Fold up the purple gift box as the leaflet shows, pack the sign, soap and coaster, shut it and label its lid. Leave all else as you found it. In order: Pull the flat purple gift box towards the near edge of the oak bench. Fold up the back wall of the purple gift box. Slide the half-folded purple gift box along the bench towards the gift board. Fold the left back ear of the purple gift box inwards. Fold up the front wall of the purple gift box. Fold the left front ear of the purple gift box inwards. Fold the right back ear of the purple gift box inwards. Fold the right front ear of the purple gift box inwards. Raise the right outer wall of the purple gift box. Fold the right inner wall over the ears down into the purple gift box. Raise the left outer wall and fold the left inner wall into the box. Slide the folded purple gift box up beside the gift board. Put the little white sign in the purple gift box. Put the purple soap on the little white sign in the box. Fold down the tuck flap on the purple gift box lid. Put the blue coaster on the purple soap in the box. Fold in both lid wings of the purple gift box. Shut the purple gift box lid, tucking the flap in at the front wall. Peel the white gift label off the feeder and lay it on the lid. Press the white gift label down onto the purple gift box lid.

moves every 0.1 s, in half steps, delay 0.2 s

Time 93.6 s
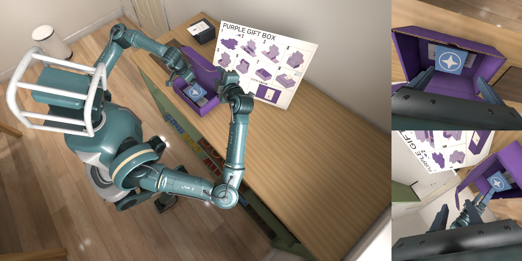C563 R506652388465530589489593465040e507678281 L467690417521596517435500576099e394643449

R512504491507476470500 L428498579499500502500
R512504491507476470500 L435492573497496503500
R512504491505476470500 L446486564494492501500e429506519
R512504491505476470500 L465484543490482500500
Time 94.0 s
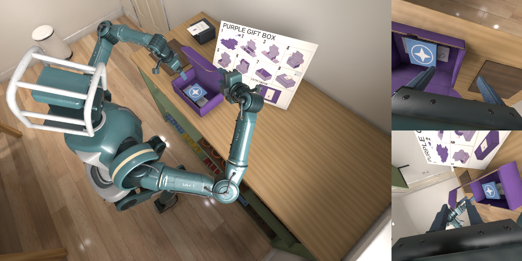C563 R509653387458533584513594469040e508678285 L454689431520597516435501576099e375647458

R512504491507476470500 L481486525484472500500
R512506491507478470500 L490488517479468499500
R512506491507478470500 L492488516477468499500
R511504493507476470500 L492486516477470499500
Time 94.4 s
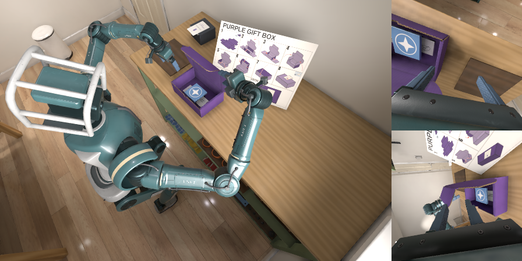C563 R511654385452540578538590478040e508677290 L447686440518598510424508565099e368648459

R513504493507476470500 L493484514479470499500
R513508495507476470500 L492484516479468499500
R511506495507476470500 L493482514478468501500
R509508496505476470500 L495482515478470501500
